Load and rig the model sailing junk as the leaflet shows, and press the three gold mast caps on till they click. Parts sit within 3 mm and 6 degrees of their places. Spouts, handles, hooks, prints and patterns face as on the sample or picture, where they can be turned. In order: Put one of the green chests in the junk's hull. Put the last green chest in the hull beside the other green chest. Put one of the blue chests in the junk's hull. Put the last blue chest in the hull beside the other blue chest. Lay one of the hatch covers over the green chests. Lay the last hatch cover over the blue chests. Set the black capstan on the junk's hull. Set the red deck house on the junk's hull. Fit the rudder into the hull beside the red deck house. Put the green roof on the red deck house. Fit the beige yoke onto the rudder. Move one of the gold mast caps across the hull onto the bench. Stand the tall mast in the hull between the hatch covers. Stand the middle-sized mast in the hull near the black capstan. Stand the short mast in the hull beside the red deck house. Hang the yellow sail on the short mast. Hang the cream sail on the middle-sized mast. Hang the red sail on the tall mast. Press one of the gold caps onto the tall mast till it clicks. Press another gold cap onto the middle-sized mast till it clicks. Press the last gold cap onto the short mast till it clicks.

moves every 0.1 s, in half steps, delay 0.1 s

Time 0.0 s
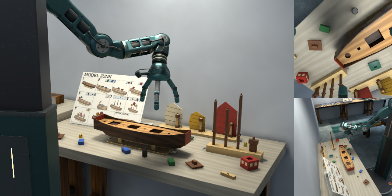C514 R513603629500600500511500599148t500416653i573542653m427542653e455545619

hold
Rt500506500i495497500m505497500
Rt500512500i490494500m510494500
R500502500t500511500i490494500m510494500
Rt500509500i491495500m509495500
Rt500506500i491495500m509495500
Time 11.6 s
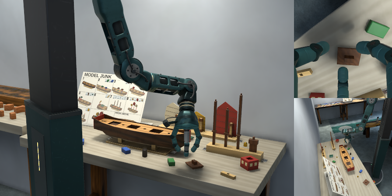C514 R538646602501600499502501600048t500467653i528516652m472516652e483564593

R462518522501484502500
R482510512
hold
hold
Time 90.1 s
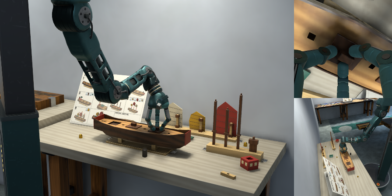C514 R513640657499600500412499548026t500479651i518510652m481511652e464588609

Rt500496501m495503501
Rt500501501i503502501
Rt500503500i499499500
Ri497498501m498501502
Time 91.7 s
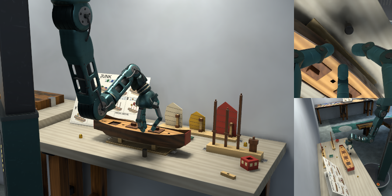C514 R500636637500600500401500513033t500475652i521512652m478513652e452599589

R490562484500478500500
R497546494501488501500
R500524500501494499500
hold
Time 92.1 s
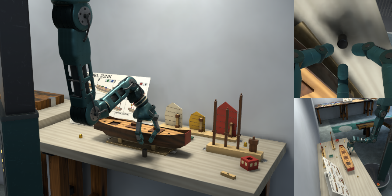C514 R499647634499600500400499499033t500475652i521512652m478512652e447601580

hold
hold
R501514499
R501528499
R501538499500500503500
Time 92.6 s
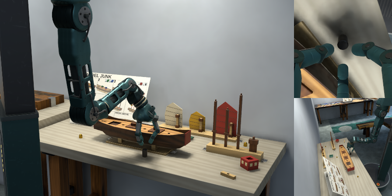C514 R499648634501600500400501498033t500475652i521512652m478512652e446601579

R501540499
R501534501
R500524500
R499512501501500499500
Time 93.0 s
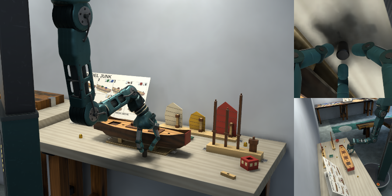C514 R499656634499600500400499498033t500475652i521512652m478512652e446601578

hold
R500500500
Rt500503500i498499500m502499500
Rt500505500i496498500m504498500
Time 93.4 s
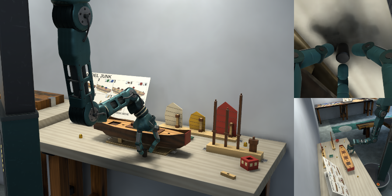C514 R499658634500600500400500498033t500475652i521512652m478512652e446601578

Rm504498500
Rt500505500i496498500m504498500
Rt500505500i496498500m504498500
Rt500505500i496498500m504498500
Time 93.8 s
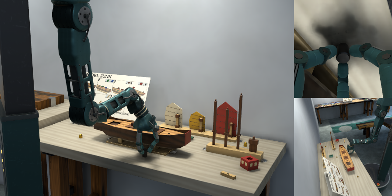C514 R499658634500600500400500498023t500481652i517510652m483510652e446601578

Rt500503500i496498500m504497500
Rt500501499i498499499m502499499
Rt500505497i493496496m506496496
Rt500510495i488493493m511494493
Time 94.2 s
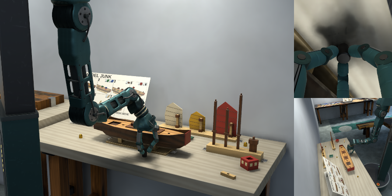C514 R499657634500600500400500498019t500483653i516509653m485509653e446601578

Rt500512494i486492492m513492492
Rt500511495m513493493
Rm512493494
Rt500507497i491495495m508495496
hold
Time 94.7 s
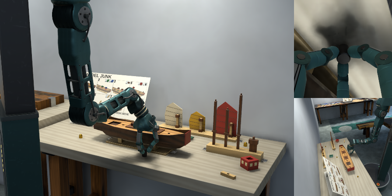C514 R499658634500600500400500498017t500484652i515509652m486508652e446601578

R500498500
R500482500500502500500
R501462501500506500500
R506436503500514500500
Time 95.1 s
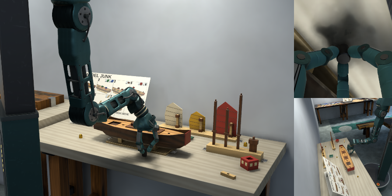C514 R499656634500600500400500499017t500484652i515509652m485508652e446601578

R511416503500520500500
R524406505500524500500
R538408510499528501500t500509496i489493494m510494495
R561424516499530501500t500510495i488492493m512493494
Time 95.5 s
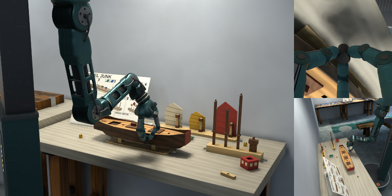C514 R501640635500600501401500511017t500484652i515509652m485508652e449600583

R579446521499530501500t500511495i487492493
R593474524499530501500t500507497i491494496m508495496
R597494525499530499500i491494496
R594510525499526499500t500508497i490494496m509495496
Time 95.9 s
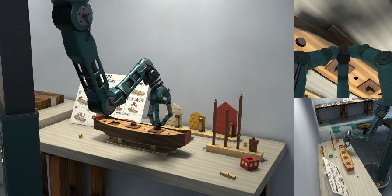C514 R516629639499600500405499533017t500484652i515509652m486508652e462595596

R586514522500522500500t500509496i489493494m510494495
R563518516501514499500t500510495i488492493m511493494
R539518509501508499500t500511495i487491493m512493494
R515514504i487492493
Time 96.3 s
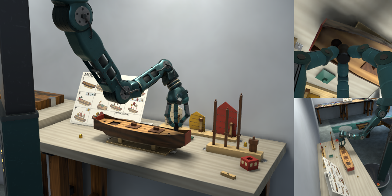C514 R534631643499600500412499547017t500484652i515509652m485508652e474586605

Ri487492493
Ri487491493
hold
R500502500
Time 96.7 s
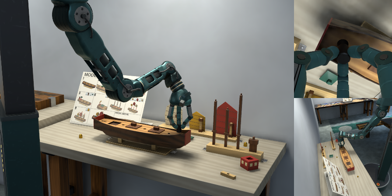C514 R536633644499600500413499548017t500484652i515509652m486508652e475585606

R501508499497500497500
R501516499i487491493
R500516500496500499500i487491493
R500514500i487491493
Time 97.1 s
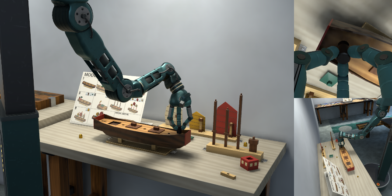C514 R536635644500600499413501549017t500484652i515509652m486508652e475586606

R500512500i487491493
R500512500i487491493
R500512500i487491493m512492494
R500512500i487491493
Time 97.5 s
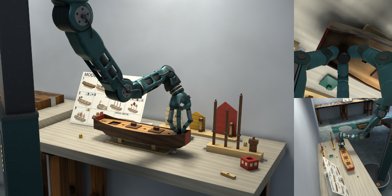C514 R536637644501600498413502548017t500484652i515509652m486508652e475586606

R500508500i487491493
Ri487491493
Ri487491493
Ri487491493
Rt500508497i490493495m509494496
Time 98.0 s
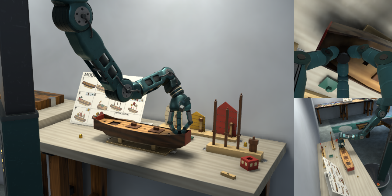C514 R536639644501600498413502548017t500484652i515509652m486508652e475586606

Rt500503499i497498499m503498499
Rt500499500i501500500m499500500
Ri501501500m499501500
Rt500498500i501501500m498501500
Rt500498500i502501500m498501500
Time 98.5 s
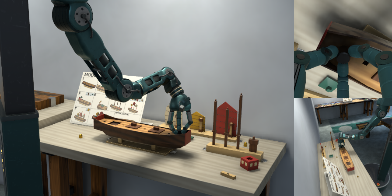C514 R536639644501600498413502548020t500482653i516509653m484509652e475586606

Rt500494500i505503500m495503500
hold
Rt500496500i503502500
Rt500498500
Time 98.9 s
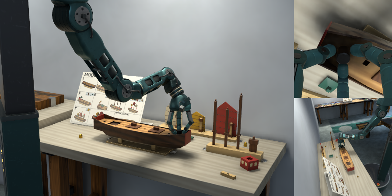C514 R536639644501600498413502548029t500477653i520512653m480511652e475586606

hold
hold
R500484500t500498500i502501500m498501500
R503466497
R517458475501502499500t500492500i507504500m493504500
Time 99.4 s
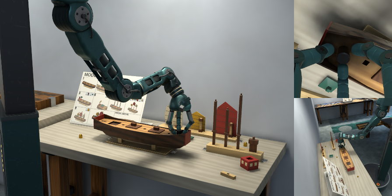C514 R536638644500600498413502548033t500475653i521512653m479512652e475586606

R535464450t500488500i511506500m489506500
R549484427501504501500t500484500i514508500m485508500
R556504415501506501500t500488500i511507500
R555518405500506500500
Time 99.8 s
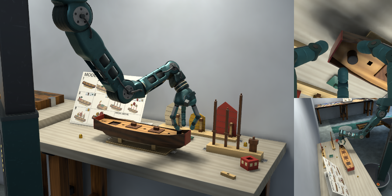C514 R542631635501600499413501550057t500463653i531518653m469518653e478586602

R547522402500506500500
R533522399500506500500
R521522396501506499500
R506524391501504499500
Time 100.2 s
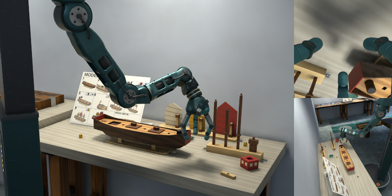C514 R552635615500600499416500554071t500456653i538522653m462522653e481588592

R494524394500504500500
R487526398500504500500
R486526408500504500500
R488528433500504500500
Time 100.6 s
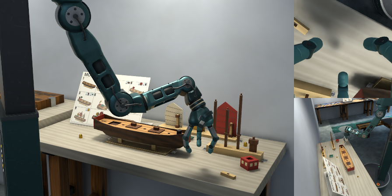C514 R552641593500600500417500556072t500456653i538522653m462522653e476593582

R492526460
R497518483
hold
hold
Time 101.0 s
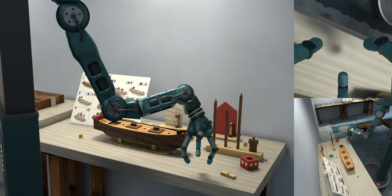C514 R550646583500600501418499558072t500456653i538522653m462522653e472595577

hold
B503500500
B512500500
B526500500
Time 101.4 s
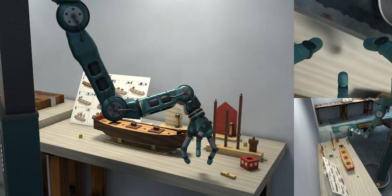C514 R550646583500600500418500558072t500456653i538522653m462522653e472595578

B539500501
R508506503 B550500501
B559500501
B564500501
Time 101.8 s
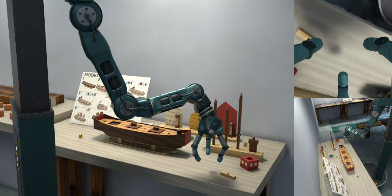C514 R563645589500600501418500558072t500456653i538522653m462522653e485595584

B566500501
B564500501
B560500500
B552500500
